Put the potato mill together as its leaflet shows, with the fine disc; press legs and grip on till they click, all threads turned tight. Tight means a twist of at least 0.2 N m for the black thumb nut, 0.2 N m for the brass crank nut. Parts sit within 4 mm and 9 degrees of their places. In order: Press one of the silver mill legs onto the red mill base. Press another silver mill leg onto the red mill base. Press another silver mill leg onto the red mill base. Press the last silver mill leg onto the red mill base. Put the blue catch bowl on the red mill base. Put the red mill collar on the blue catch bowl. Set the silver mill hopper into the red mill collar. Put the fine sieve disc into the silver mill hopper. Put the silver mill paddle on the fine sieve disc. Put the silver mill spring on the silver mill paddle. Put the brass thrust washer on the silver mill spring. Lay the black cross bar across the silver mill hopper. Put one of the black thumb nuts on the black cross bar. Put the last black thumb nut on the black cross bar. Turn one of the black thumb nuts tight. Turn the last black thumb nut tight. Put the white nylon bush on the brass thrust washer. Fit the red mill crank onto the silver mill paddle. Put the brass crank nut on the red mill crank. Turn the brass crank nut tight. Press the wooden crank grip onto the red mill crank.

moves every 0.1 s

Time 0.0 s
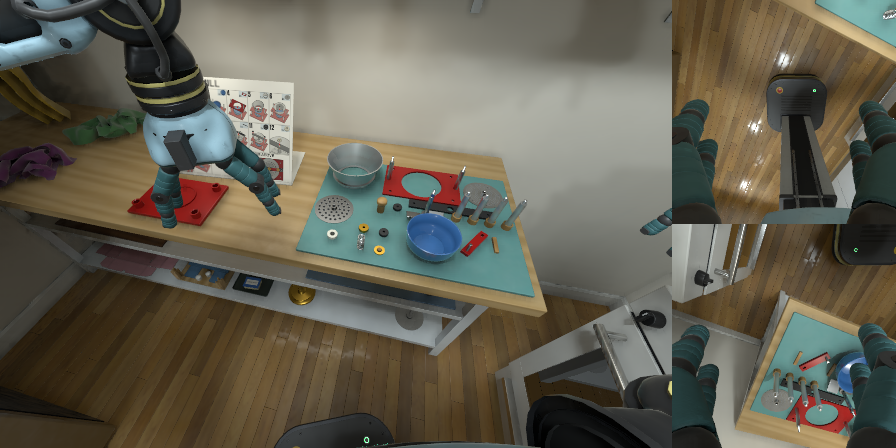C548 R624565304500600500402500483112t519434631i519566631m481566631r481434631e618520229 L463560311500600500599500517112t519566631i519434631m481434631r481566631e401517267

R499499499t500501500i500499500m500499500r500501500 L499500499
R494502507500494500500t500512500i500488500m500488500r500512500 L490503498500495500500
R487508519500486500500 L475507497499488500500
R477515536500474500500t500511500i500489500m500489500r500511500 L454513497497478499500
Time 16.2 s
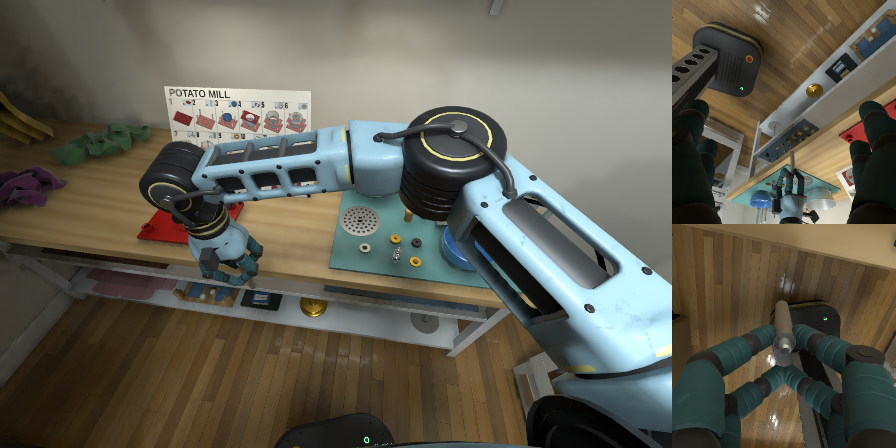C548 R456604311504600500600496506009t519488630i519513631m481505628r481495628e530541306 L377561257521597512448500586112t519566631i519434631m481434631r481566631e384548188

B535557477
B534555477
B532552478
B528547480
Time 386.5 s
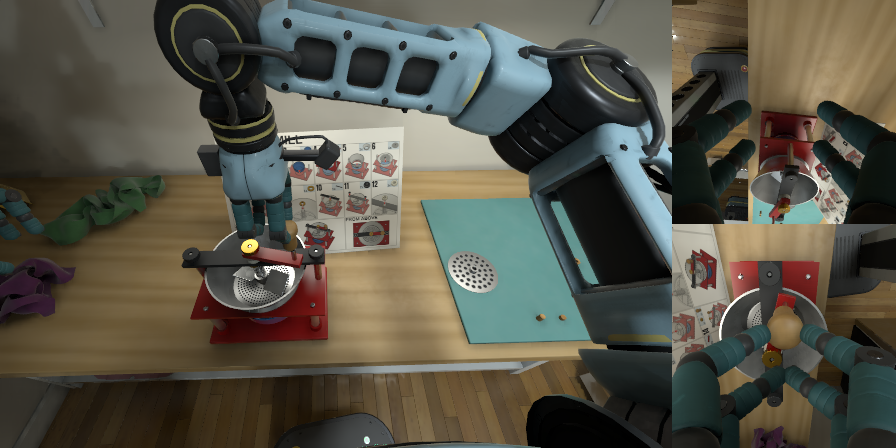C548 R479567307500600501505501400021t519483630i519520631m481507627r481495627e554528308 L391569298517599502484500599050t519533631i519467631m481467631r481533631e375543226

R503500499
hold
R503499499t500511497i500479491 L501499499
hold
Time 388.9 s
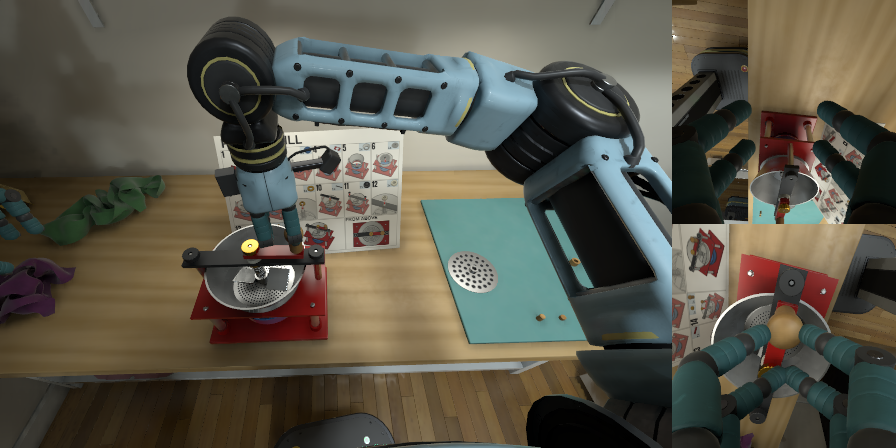C548 R480575311500600501529501404020t519483631i519519630m481506627r481496627e555532310 L391569298517599502484500599050t519533631i519467631m481467631r481533631e375543226

R503508499
R504509498
R504512499
R503513499
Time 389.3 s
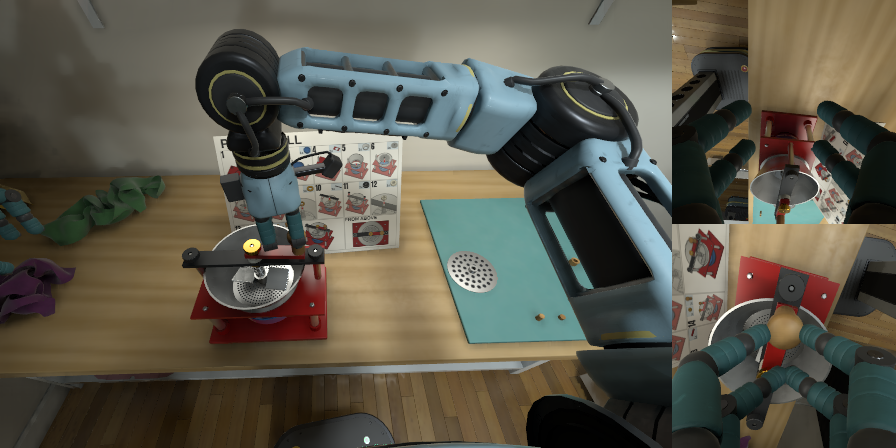C548 R480577311501600502530501405020t519483631i519519630m481506627r481496627e556533311 L390569298517599502484500599050t519533631i519467631m481467631r481533631e374543226

R502511500
Rt500520491i500470486m500483490r500516490
R499504500t500522490i500468484m500481488r500518488
R498499500t500523489i500466482m500479487r500520487
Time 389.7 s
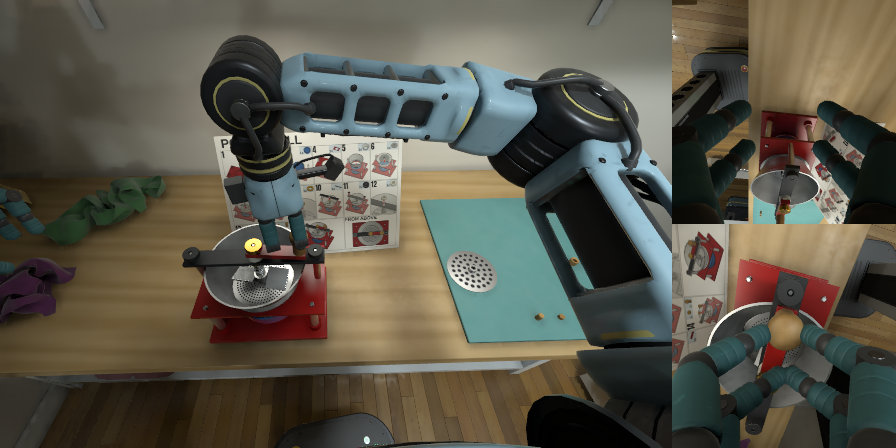C548 R481578312501600502530502405020t519483630i519519630m481506627r481496627e556534311 L390569299517599502484500599050t519533631i519467631m481467631r481533631e374543227

R498495500t499524488i500464480m500477485r500522485
R498492499i500463479
R499493499i500463480
hold
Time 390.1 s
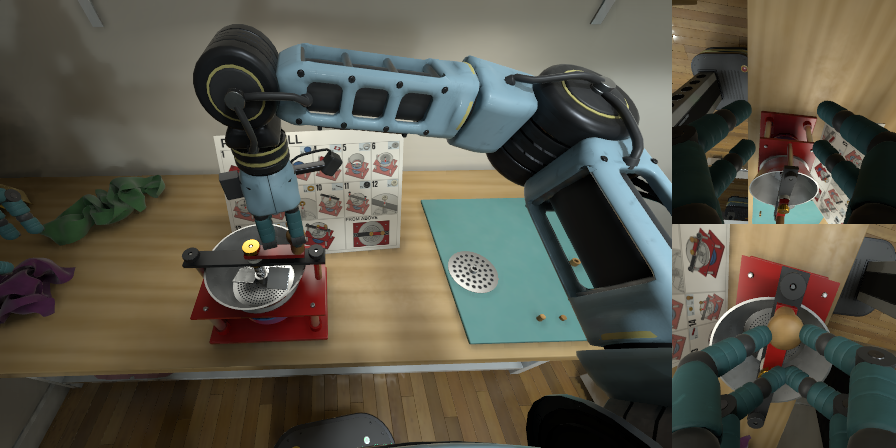C549 R480576311501600501530501405020t518484630i519519630m481506627r481496627e556533310 L390569298517599502484501599050t519533631i519467631m481467631r481533631e375543226

hold
hold
R502498499
Rt501524489i500464481m500478486r500521486
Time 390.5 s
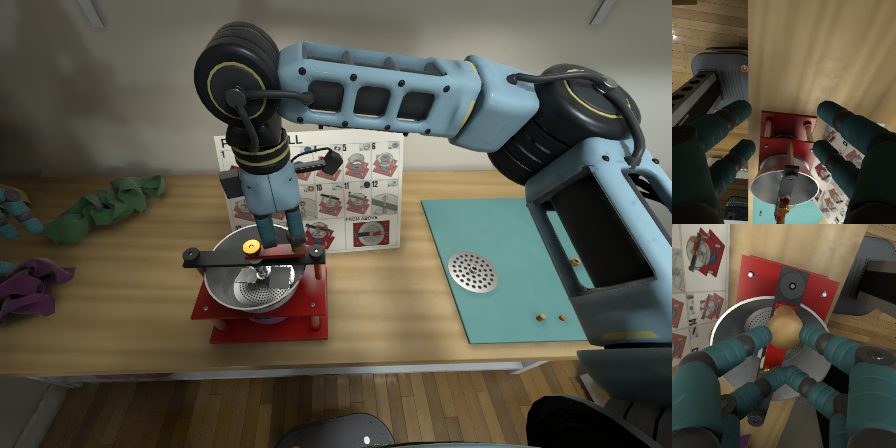C548 R480575311500600501530501405020t518484630i519519631m481506627r481496627e556533310 L391569298517599502484500599050t519533631i519467631m481467631r481533631e375543226

hold
Rt501516494i500476490m500485492r500514492
Rt500504498i500494498m500496498r500504498
R502497499t499498500i500501500m500501500r500499500
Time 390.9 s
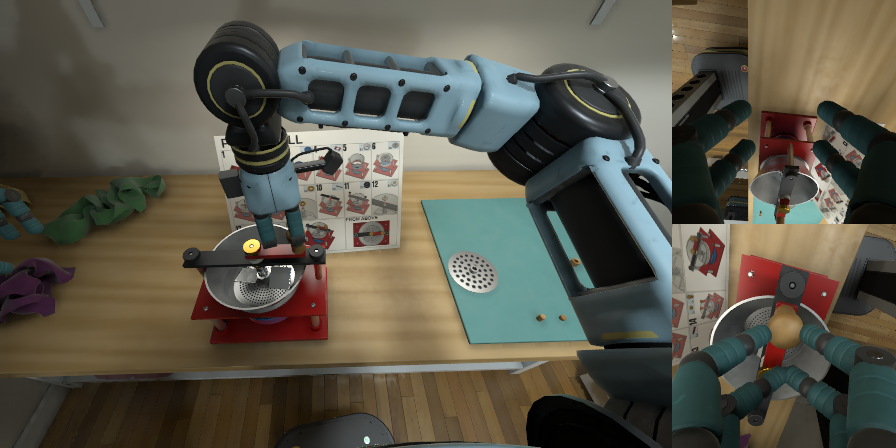C548 R480575311500600501530501405021t519483630i519520631m481506627r481495627e556533310 L391569298517599502484500599050t519533631i519467631m481467631r481533631e375543226

Rt499497500i500503500m500503500r500497500
R502493499t500494500i500506500m500509501r500491501
R502482499t500480500i500519500m500524503r500474503
R505469498t501471501i500528500m500536504r500463504
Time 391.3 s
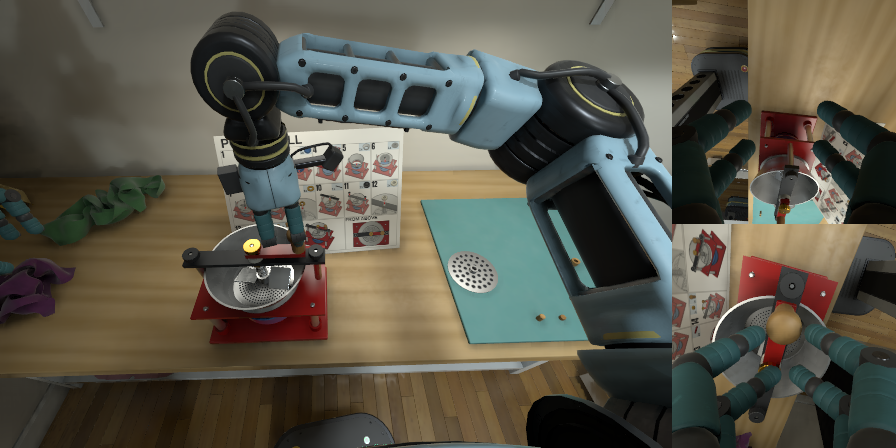C548 R481573311500600501530501405036t518475631i519526631m481515629r481486628e556532310 L391569298517599502484500599050t519533631i519467631m481467631r481533631e374543226

R515455495t500477501i500522500m500531503r500467503e509471490
R530451490m500521501e524462485
R548460485t500497499m500510499e543467484
R562474481m500505499r500495499e555483486
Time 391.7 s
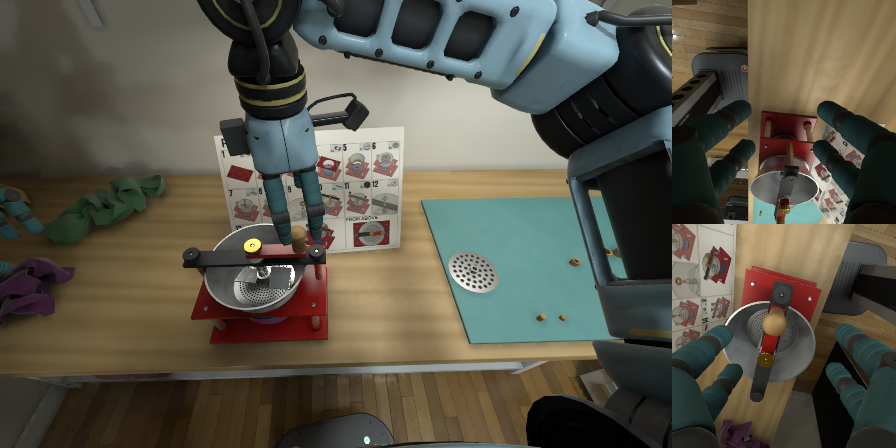C548 R489558309500600502530502405079t518452632i519548631m481546632r481455631e564521306 L391569298517598502484500599050t519533631i519467631m481467631r481533631e375543226

R569485480r500497500
R567490481
R556493484r500499500e549501481
R540496488e536497481
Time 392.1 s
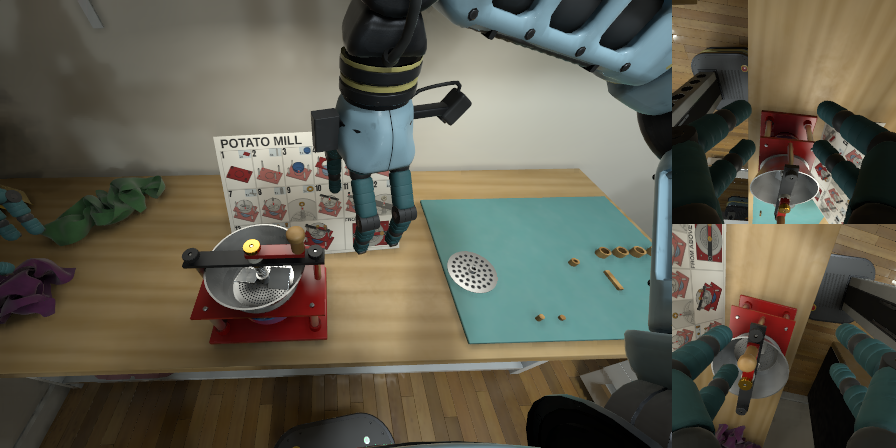C548 R508554303499600502530503405080t518452631i519548631m481548631r481452631e584521301 L390569298517599502484500599050t519533631i519467631m481467631r481533631e374543226

R523497492
R510499496
hold
hold
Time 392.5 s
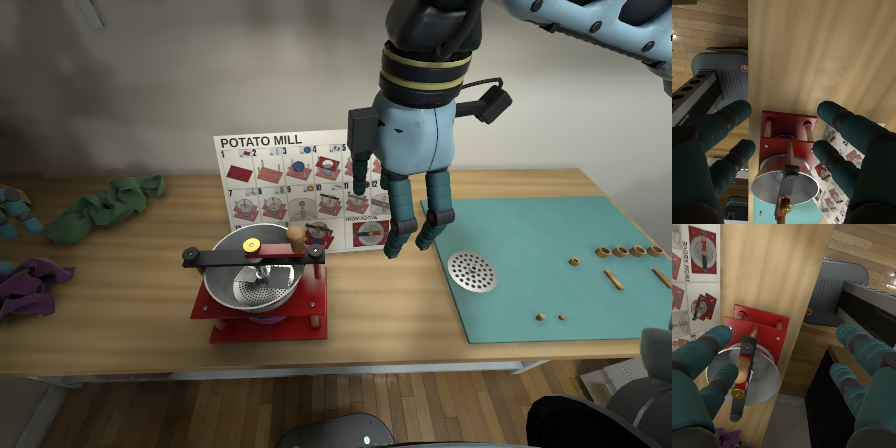C548 R516553301500600502530502405080t518452631i519548631m481548631r481452631e589520297 L390569298517599502484500599050t519533631i519467631m481467631r481533631e374543226

hold
hold
hold
hold
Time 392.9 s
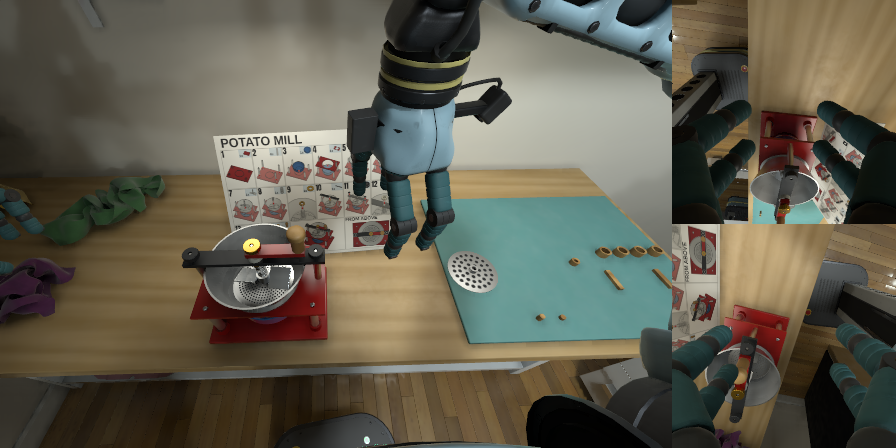C548 R516553301500600501530501405080t518452631i519548631m481548631r481452631e589519297 L390569298517599502484500599050t519533631i519467631m481467631r481533631e374543226

hold
hold
hold
hold
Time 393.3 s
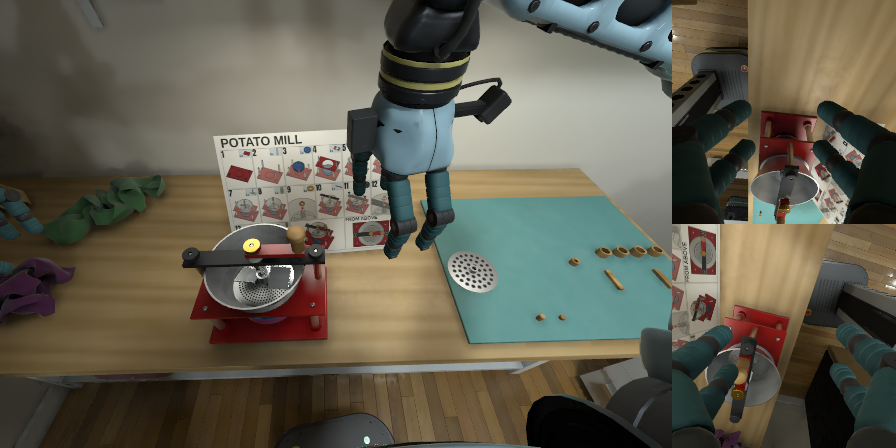C548 R516553301500600501530501405080t518452631i519548631m481548631r481452631e589519297 L390569298517599502484500599050t519533631i519467631m481467631r481533631e374543226

done
